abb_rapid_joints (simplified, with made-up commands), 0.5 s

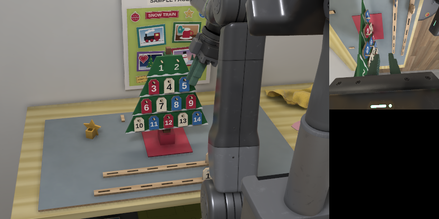R joints 6 18 81 22 83 81, 484 -18 278, 0 38 -93, -100 0 0, 21. Torso joints 435. Base. Camera -545 274 838, 83 -17 -53, -19 -98 1
MoveAbsJ [5.6,18.3,81.2,22.2,83.2,80.9], v10, fine, tool0;
g_MoveTo 20.6;
Set_torso [434.8];
Set_base [0.0,0.0,0.0];

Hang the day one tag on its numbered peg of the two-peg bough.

MoveAbsJ [1.0,16.3,94.8,10.9,74.9,54.8], v200, fine, tool0;
g_MoveTo 41.6;
